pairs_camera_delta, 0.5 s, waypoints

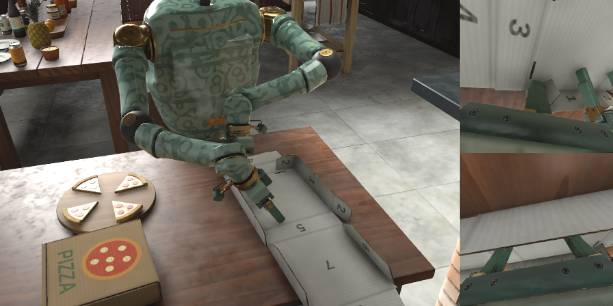R 107 141 1097, 51 60 61, -39 -47 79, 94. L 24 67 1202, 0 98 20, 35 19 -92, 0. Base. Camera 718, -3 -85 -53

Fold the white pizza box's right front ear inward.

R: position x=-3 y=+8 z=+5 rotation rx=-0.2 ry=-0.8 rz=+0.6 grip=+1 | L: position x=-14 y=+8 z=-42 rotation rx=+0.1 ry=-0.1 rz=-0.7 | base forward=+0 left=+0 turn_left=+0.0
